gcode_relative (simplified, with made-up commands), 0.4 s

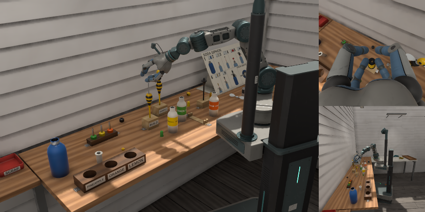R 451 432 300, 50 58 -64, 24 -81 -54, 32, tips 0 -25 158, 25 0 158, 0 26 157, -25 0 158. Base. Camera -1090 977 859, 85 -34 -41, -38 -92 -3

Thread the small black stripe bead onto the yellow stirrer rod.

G91 G1 X0.7 Y-0.2 Z-7.7 A0.0 B0.0 C0.0 S16.8
M100 (ring) -0.5 0.0 -1.2
